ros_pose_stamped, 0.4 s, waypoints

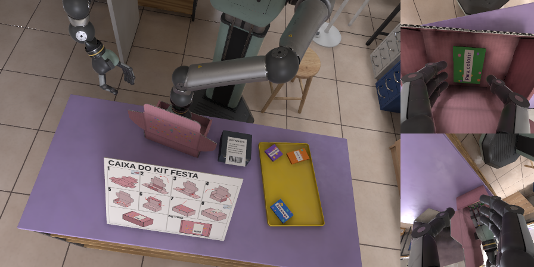R 527 -281 1001, 2 47 -88, -94 30 14, 49, tips 0 -34 145, 23 32 147, 0 32 147, -23 32 147. L 531 -40 883, 1 -2 -100, -7 100 -2, 75, tips 0 47 144, 23 -46 146, 0 -46 146, -23 -46 146. Base. Camera 1018 170 1899, -44 -10 -89, -42 90 10
right_pose: {position: {x: 0.5269, y: -0.2807, z: 1.0009}, orientation: {x: -0.559, y: 0.793, z: 0.192, w: 0.148}}
right_gripper: {position: 0.0487}
right_thumb: {thumb_x: 0.0000, thumb_y: -0.0342, thumb_z: 0.1448}
right_index: {index_x: 0.0230, index_y: 0.0321, index_z: 0.1470}
right_middle: {middle_x: 0.0000, middle_y: 0.0321, middle_z: 0.1466}
right_ring: {ring_x: -0.0230, ring_y: 0.0320, ring_z: 0.1466}
left_pose: {position: {x: 0.5313, y: -0.0402, z: 0.8826}, orientation: {x: -0.036, y: 0.999, z: -0.012, w: 0.004}}
left_gripper: {position: 0.0752}
left_thumb: {thumb_x: 0.0000, thumb_y: 0.0473, thumb_z: 0.1443}
left_index: {index_x: 0.0230, index_y: -0.0457, index_z: 0.1461}
left_middle: {middle_x: 0.0000, middle_y: -0.0456, middle_z: 0.1462}
left_ring: {ring_x: -0.0230, ring_y: -0.0456, ring_z: 0.1464}
base: {forward: 0.0000, left: 0.0000, turn_left: 0.000}

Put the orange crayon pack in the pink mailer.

right_pose: {position: {x: 0.5269, y: -0.2802, z: 1.0011}, orientation: {x: -0.560, y: 0.793, z: 0.190, w: 0.148}}
right_thumb: {thumb_x: 0.0000, thumb_y: -0.0344, thumb_z: 0.1448}
right_index: {index_x: 0.0230, index_y: 0.0322, index_z: 0.1469}
right_ring: {ring_x: -0.0230, ring_y: 0.0320, ring_z: 0.1465}
left_pose: {position: {x: 0.5166, y: 0.0107, z: 0.9416}, orientation: {x: -0.036, y: 0.999, z: -0.011, w: 0.002}}
left_gripper: {position: 0.0643}
left_thumb: {thumb_x: 0.0000, thumb_y: 0.0413, thumb_z: 0.1443}
left_index: {index_x: 0.0230, index_y: -0.0410, index_z: 0.1463}
left_middle: {middle_x: 0.0000, middle_y: -0.0406, middle_z: 0.1462}
left_ring: {ring_x: -0.0230, ring_y: -0.0403, ring_z: 0.1464}
base: {forward: 0.0001, left: -0.0002, turn_left: 0.000}
